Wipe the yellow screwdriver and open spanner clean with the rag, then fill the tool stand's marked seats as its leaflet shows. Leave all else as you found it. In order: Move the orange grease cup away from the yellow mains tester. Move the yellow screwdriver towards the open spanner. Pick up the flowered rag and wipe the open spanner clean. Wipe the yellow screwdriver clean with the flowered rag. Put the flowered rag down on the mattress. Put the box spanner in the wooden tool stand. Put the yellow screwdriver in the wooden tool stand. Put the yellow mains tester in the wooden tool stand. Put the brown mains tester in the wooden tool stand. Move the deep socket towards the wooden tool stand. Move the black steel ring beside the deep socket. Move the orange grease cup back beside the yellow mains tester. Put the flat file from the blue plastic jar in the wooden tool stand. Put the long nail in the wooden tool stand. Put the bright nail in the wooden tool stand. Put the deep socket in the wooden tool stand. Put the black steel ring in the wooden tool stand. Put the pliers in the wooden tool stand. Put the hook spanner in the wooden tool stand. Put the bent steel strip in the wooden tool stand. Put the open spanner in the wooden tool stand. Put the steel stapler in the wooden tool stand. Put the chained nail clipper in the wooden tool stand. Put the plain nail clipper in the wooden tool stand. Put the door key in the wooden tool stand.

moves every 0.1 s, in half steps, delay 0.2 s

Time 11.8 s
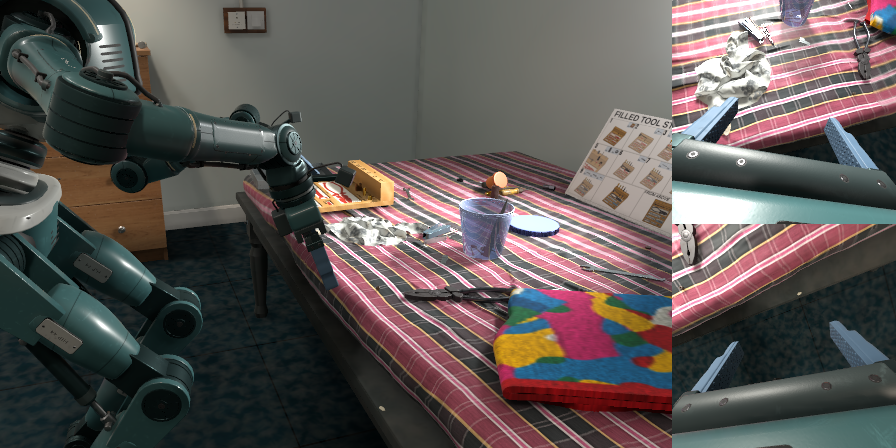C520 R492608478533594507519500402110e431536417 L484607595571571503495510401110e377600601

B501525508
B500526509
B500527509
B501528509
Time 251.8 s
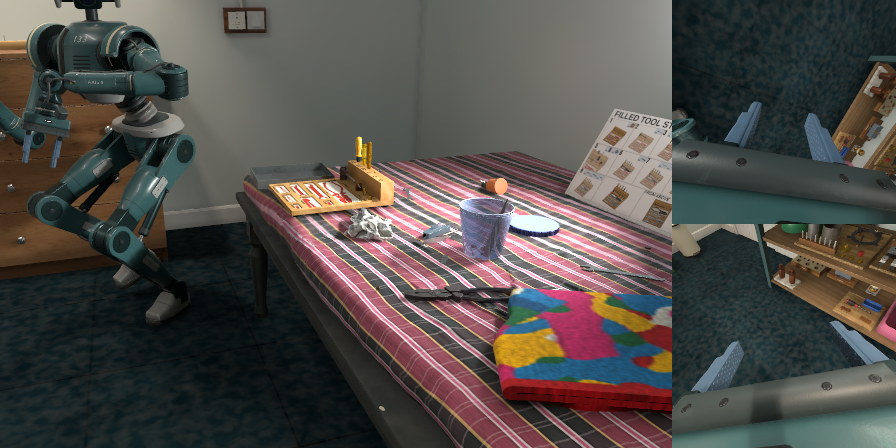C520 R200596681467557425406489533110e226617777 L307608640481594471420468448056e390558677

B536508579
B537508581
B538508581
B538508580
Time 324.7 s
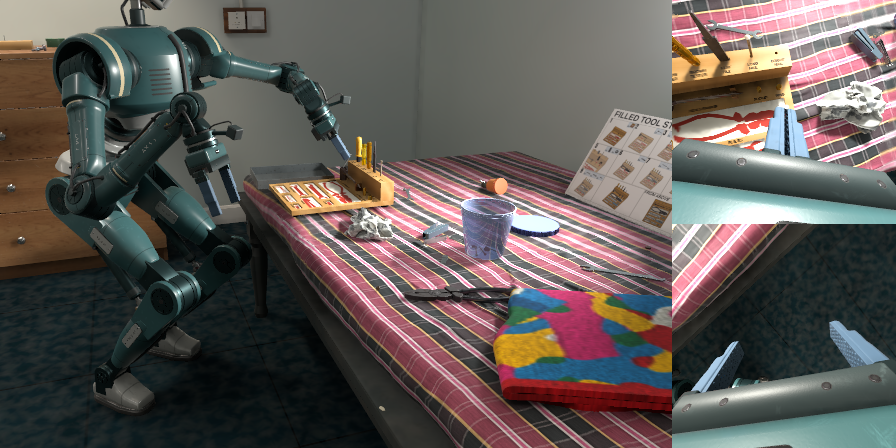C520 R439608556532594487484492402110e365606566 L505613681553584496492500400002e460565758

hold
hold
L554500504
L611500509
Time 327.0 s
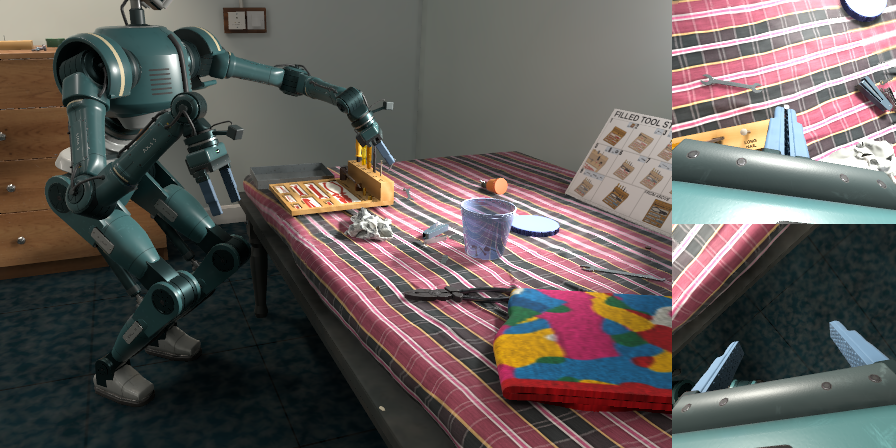C520 R439608556532594487485492402110e365606566 L538618684562579495492500400002e463567750

L492500503499500468500
L490502502498500470500
L491502500498502470500
L493502501500502470500
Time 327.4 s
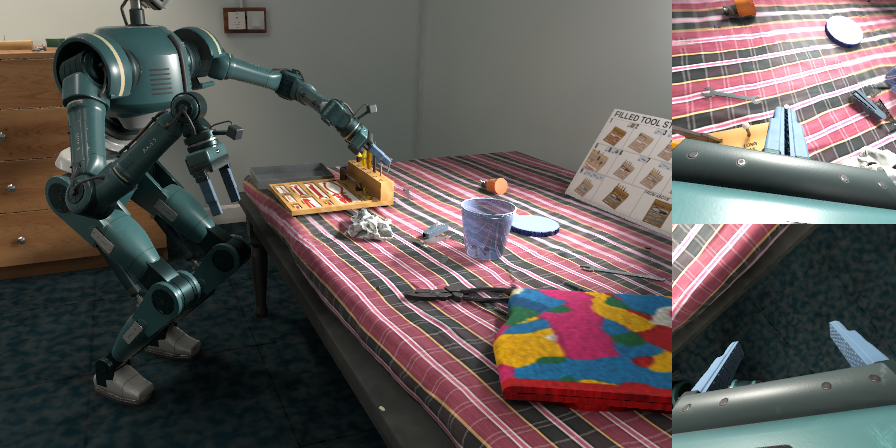C520 R439608556532594487485492402110e365606566 L536618685579562495492501400002e460571754

L493508501500500479500
L495516502498500490500e497506501
Le501500498
L502502501
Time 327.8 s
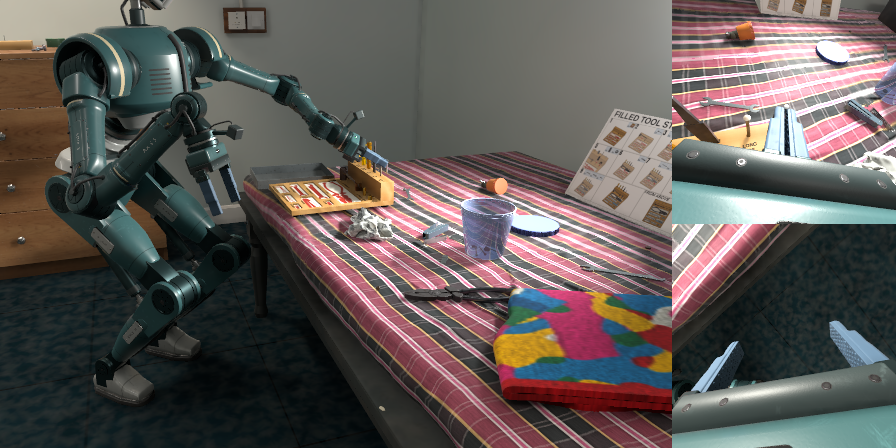C520 R439608556532594487485492402110e365606566 L534620685587549493492501400002e458574756

hold
hold
L500502500
L500506500
L500510500
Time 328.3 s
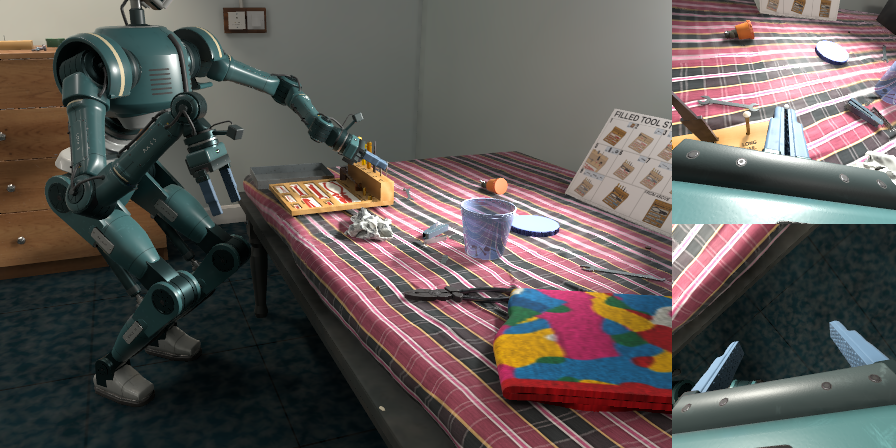C520 R439608556532594487485492402110e365606566 L535620685587549493492501400002e458574755

L500510500
L500510500
L500512500
L500512500
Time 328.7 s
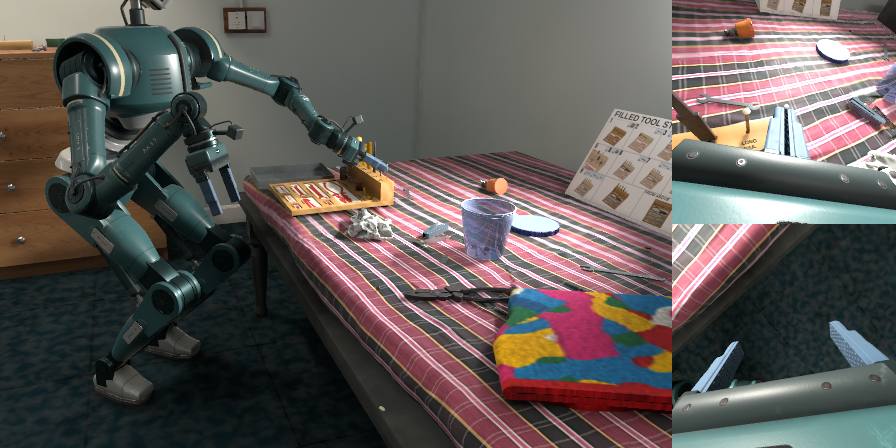C520 R439608556532594487485492402110e365606566 L535622685587548493492501400002e457575755

L498512499
L498512499
L500512500
L502510501
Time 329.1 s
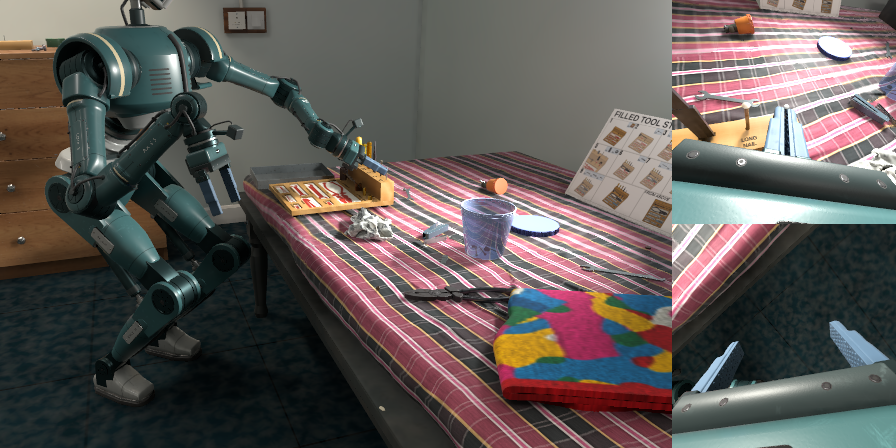C520 R439608556532594487485492402110e365606566 L534625685587549493492501400002e457576754

L500510500
L500512500
L500512500
L499512502
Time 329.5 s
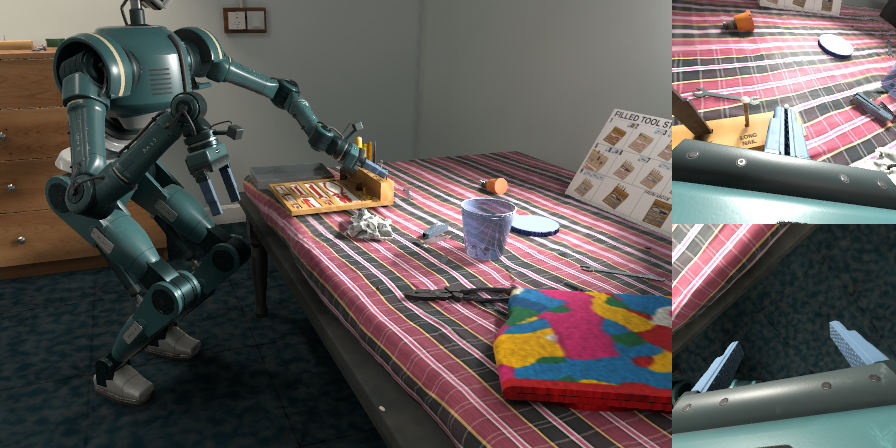C520 R439608556532594487485492402110e365606566 L535627685587549493492501400002e457578754

L499512502
L500500500
hold
hold
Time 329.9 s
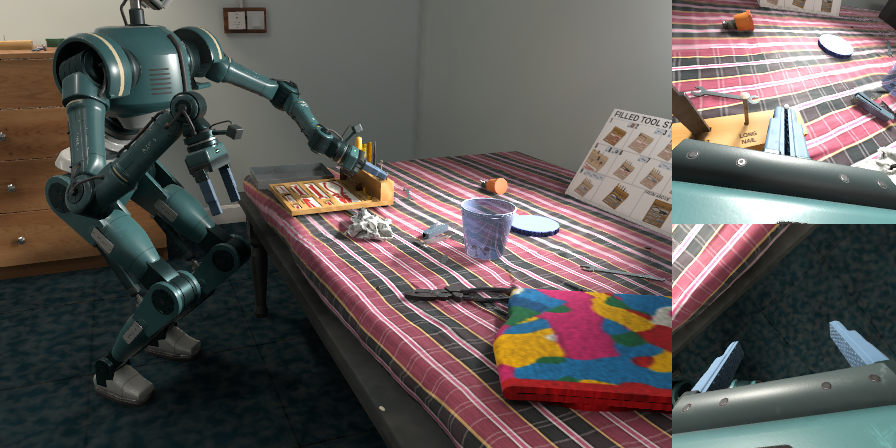C520 R439608556532594487485492402110e365606566 L535628685587548493491501400002e457578754

hold
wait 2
L500500500500500500512
hold
hold
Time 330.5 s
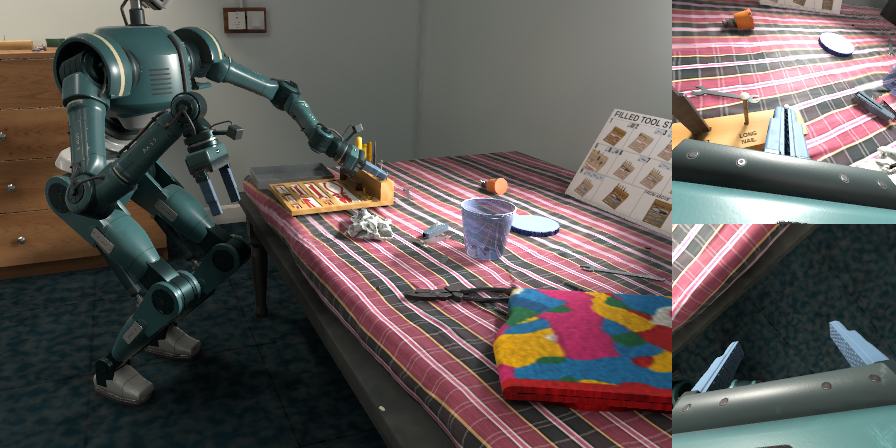C520 R439608556532594487485492402110e365606566 L535628685587549493492501400005e457578754

hold
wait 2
L481478501
L458454503502498501500
L441444505499490506500
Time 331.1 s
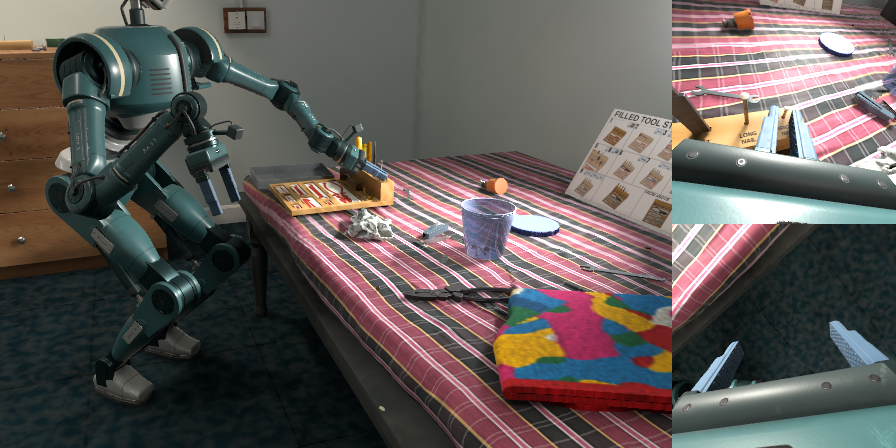C520 R440608556532594487485492402110e365606566 L534628685587549493492501400014e456577755

L429450506497480514505
L416464505495466522500e510496485
L404480506494456529508e515506467
L401490509494452533500e514514460
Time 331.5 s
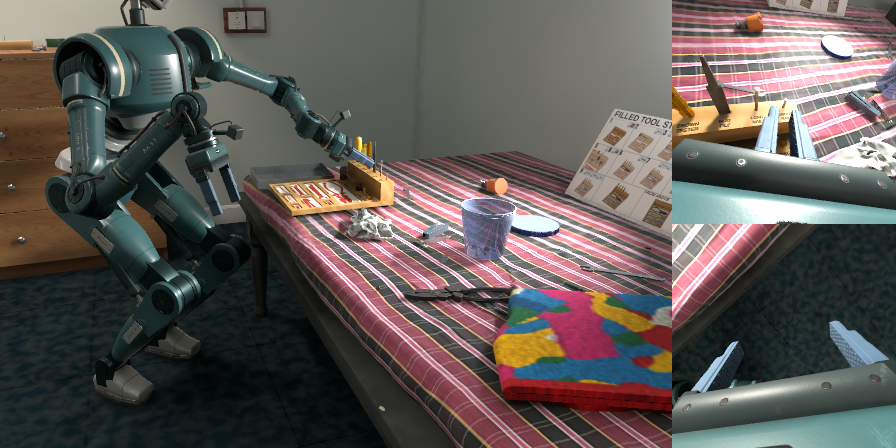C520 R440608556532594487485492402110e365606566 L522617686585553499499500400014e456575758

L405492518494450533512e511518458
L419492530492448532500e504516480
L434494544486450531503e499500502
L450500562481450528500e494474537
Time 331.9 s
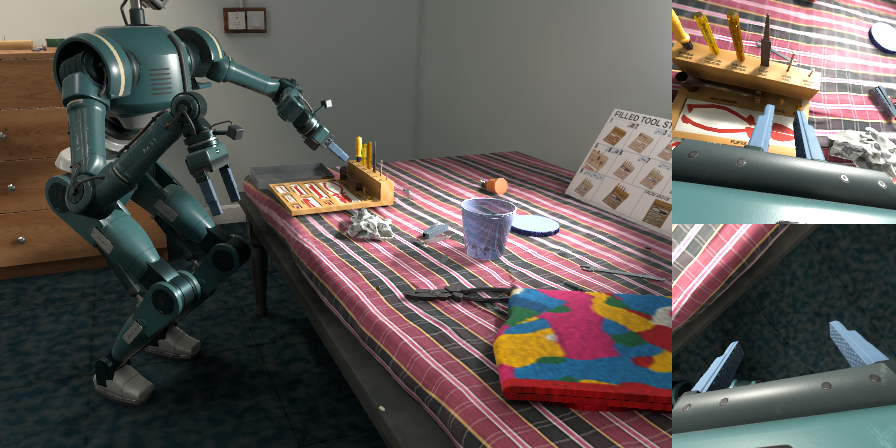C520 R439608556532594487485492402110e365606566 L499614689564573525538499407026e458578750

L464502576476450524504e485454562
L478502585474450523500e471456577
L487502593474450523503e456462583
L490504596474450523500
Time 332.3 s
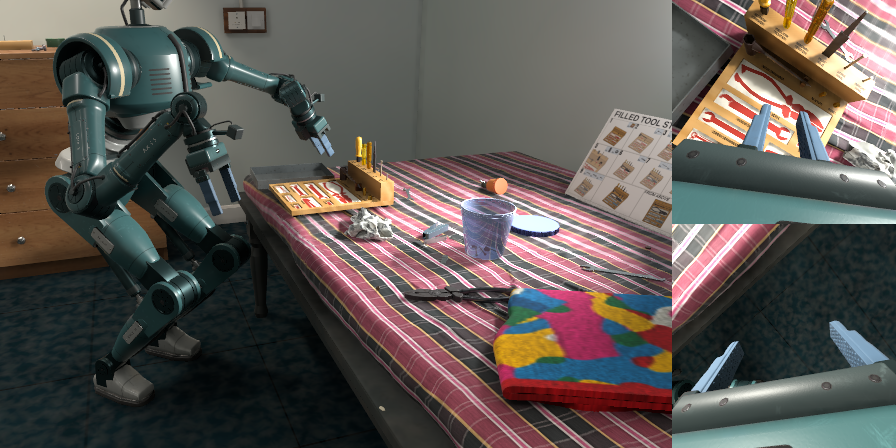C520 R440608556532594487485492402110e365606566 L490613701540586531566497425033e457573758

L489502594473450522504
L490500592472452519500
L493500591471452516503
L495502590469452511500
